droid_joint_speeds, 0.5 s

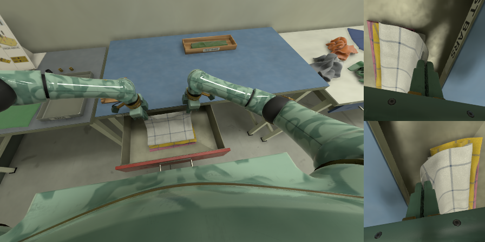R joints 53 25 -67 88 88 -101 -5, 464 -99 853, 0 14 -99, -100 -1 -1, 2. L joints 89 27 -121 90 104 -58 -11, 460 129 852, 0 -14 -99, 100 0 -1, 2. Torso joints 384. Base. Camera 115 -10 1402, 47 -7 -88, -15 -99 0

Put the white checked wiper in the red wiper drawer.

[-0.14, -0.01, -0.03, -0.04, -0.20, 0.17, -0.08, 1.00, -0.13, -0.05, -0.07, -0.06, -0.15, 0.14, 0.02, 0.99, 0.001, 0.000, 0.000, 0.000]
